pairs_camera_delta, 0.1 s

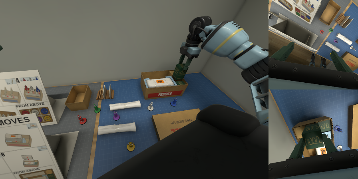R 308 -153 568, 0 70 71, 12 70 -70, 53. L -379 -83 188, 0 70 72, 90 -31 30, 110. Base. Head -26 46. Camera 504, 0 -70 -72

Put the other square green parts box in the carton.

R: position x=+1 y=+3 z=+6 rotation rx=+0.1 ry=+0.0 rz=+0.0 grip=-5 | L: position x=+0 y=+0 z=+0 | base forward=+0 left=+0 turn_left=+0.0
